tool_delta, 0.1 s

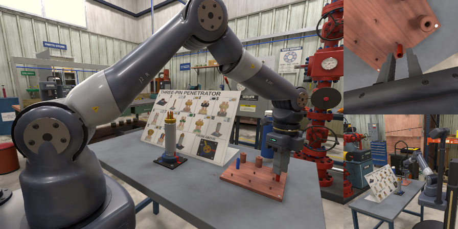R 343 263 465, 1 100 0, 89 -1 45, 23. Base. Camera 319, 0 18 98, 100 1 0

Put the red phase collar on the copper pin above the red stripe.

R500500500500500500487 B500500500
